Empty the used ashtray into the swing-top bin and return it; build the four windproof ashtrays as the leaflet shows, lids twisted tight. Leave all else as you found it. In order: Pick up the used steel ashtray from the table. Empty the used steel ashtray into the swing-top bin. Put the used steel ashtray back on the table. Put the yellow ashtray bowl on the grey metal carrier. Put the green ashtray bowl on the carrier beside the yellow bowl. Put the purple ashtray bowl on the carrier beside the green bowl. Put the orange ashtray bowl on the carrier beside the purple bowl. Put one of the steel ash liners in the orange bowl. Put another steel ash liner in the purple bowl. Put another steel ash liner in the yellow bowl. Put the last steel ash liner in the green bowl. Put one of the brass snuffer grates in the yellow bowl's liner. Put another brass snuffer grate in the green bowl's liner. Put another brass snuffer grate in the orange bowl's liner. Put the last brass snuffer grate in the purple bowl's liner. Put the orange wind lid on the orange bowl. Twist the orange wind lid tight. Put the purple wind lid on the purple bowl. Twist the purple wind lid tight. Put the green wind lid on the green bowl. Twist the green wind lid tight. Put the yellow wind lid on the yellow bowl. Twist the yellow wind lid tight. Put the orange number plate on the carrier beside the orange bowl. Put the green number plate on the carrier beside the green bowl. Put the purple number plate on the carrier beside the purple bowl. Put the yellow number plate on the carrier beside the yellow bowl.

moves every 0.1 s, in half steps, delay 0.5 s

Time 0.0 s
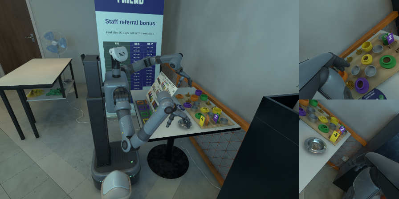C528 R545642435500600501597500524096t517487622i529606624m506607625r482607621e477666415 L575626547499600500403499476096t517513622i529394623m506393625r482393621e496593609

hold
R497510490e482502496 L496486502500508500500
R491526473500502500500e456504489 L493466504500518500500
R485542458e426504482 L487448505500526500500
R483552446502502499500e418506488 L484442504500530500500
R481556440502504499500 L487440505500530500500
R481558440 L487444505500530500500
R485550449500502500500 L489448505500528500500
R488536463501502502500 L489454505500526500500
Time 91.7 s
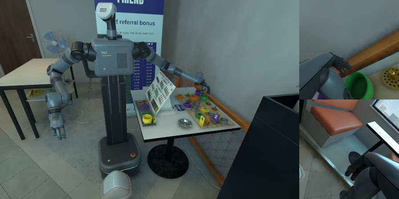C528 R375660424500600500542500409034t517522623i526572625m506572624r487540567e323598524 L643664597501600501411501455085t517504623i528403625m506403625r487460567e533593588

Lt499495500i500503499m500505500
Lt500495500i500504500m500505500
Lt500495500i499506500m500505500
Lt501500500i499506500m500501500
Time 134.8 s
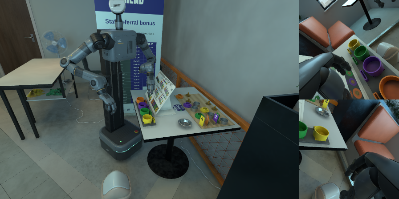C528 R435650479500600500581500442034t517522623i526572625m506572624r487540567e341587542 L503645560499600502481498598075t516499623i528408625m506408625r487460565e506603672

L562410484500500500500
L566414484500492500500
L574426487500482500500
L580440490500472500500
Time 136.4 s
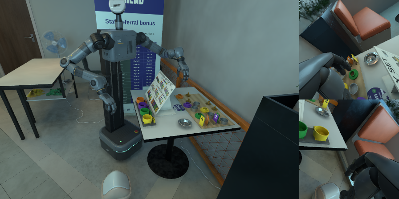C528 R435650479500600500581500442034t517522623i526572625m506572624r487540567e341587542 L568610554498600501450498587075t516499623i528408625m506408625r487460567e535581660

L574582514501492497500
L572586513499494498500
L567588513499496498500
L563590513
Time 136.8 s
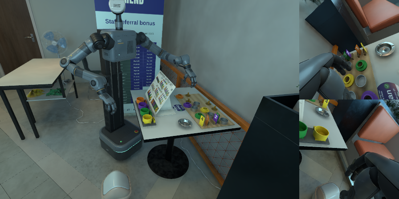C528 R435650479500600500581500442034t517522623i526572625m506572624r487540567e341587542 L589628558497600501438498579075t516499623i528408625m506408625r487460567e534584657

L555590510499498498500
L545588509
L530572505
L514554502
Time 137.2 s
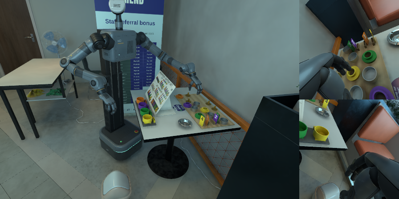C528 R435650479500600500581500442034t517522623i526572625m506572624r487540567e341587542 L605645561498600501434498575075t516499623i528408625m506408625r487460567e534587649

L504530500
hold
hold
hold
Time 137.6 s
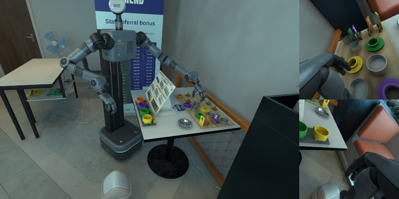C528 R435650479500600500581500442034t517522623i526572625m506572624r487540567e341587542 L616664564497600501433498574075t516499623i528408625m506408625r487460567e534588634

L498516501499500498500
L497528499t501497500i500503500m500503500
L496524497499502498500t501494500i499506500m500505500
L499512498m500505500
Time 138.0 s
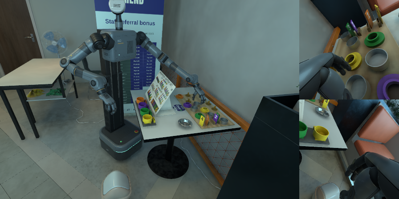C528 R435651479500600500581500442034t517522623i526572625m506572624r487540567e341587542 L617669564498600501433498574075t516499623i528408625m506408625r487460567e533587626

Lt500494500i499506500m500505500
Lt500495500i499505500m500505500
Lt500495500i499505500m500505500
Lt500495500i500505500m500505500
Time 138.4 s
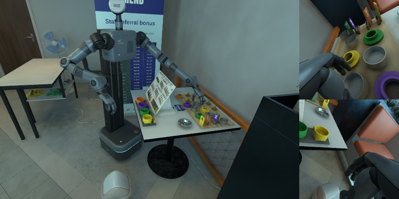C528 R435650479500600500581500442034t517522623i526572625m506572624r487540567e341587542 L617673564499600500433499574072t517498623i528409625m506409625r487460567e533588624

Lt500501500i500500501m500505500
Lt500497500i500501500m500501500
Lt500492500i500503500m500502500r500500498
Lt501487499i500505499m500503499r500500497
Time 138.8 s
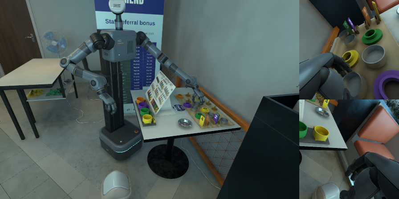C528 R435650479500600500581500442034t517522623i526572625m506572624r487540567e341587542 L617674563500600500434500575061t517492623i527416625m506415625r487460567e532587622

L500498500m500504499
L500488500t501488500i500506500m500505499r500500497
L500474500i499507500m500506499r500500497
L493456499
L481440498500504500500r500500497
L467422497500508500500e507496584
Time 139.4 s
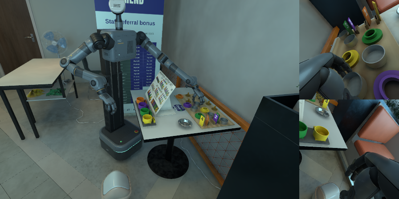C528 R435650479500600500581500442034t517522623i526572625m506572624r487540567e341587542 L617674564500600500434500575057t517491623i527417625m506418625r487460565e532587622

L454412494500512500500
L445408490500514500500r500499497
L442408487499516503500
L441408485499518503500
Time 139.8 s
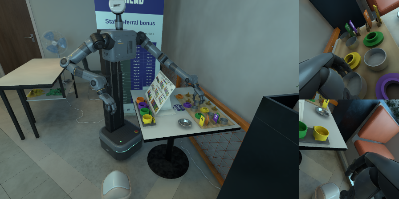C528 R435651479500600500581500442034t517522623i526572625m506572624r487540567e341587542 L616669563499600500434499575056t517490624i527417625m506418624r487460562e533589629

L438410485501520502500
L436410481501520502500r500498499
L437412478499522503500
L437412478499524503500
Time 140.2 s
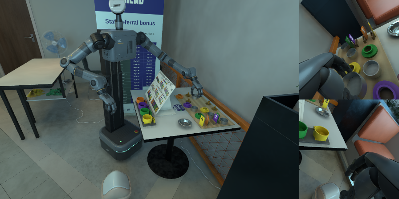C528 R435650479500600500581500442034t517522623i526572625m506572624r487540567e341587541 L607651562500600500440500580056t517490624i527417625m506418624r487459559e534587646

L434414477500524500500
L434416476500526500500
L430418473499528503500e517468498
L425422473499528503500
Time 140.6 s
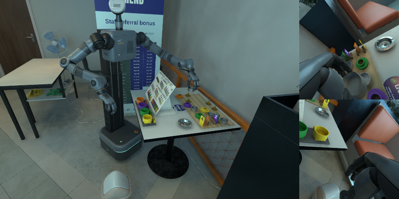C528 R435650479500600500581500442034t517522623i526572625m506572624r487540567e341587541 L594631559500600501451499587056t517490624i527417625m506418624r487458557e535583655

L423428472501530502500
L417434470501532502500
L410444470499532503500
L403464473498532501500
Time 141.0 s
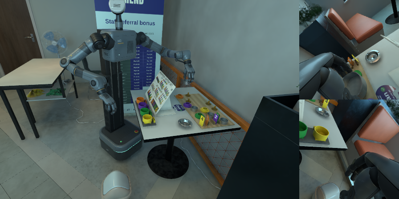C528 R435650479500600500581500442034t517522623i526572625m506572624r487540567e341587542 L582615555500600500465500594056t517490624i527417625m506418624r486457556e537577658

L398482480500532500500
L397506488501528502500
L398528494501522502500
L404548502499516503500
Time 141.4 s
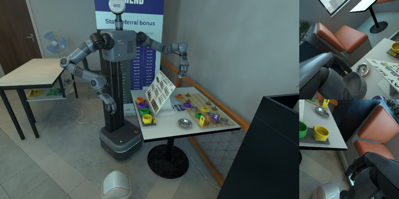C528 R435650479500600500581500442034t517522623i526572625m506572624r487540567e341587542 L563597548500600501489499599056t517490624i527417625m506418624r486457556e540572656

L411560510498510501500
L416568516500506500500
L421572518500504500500
L427576520
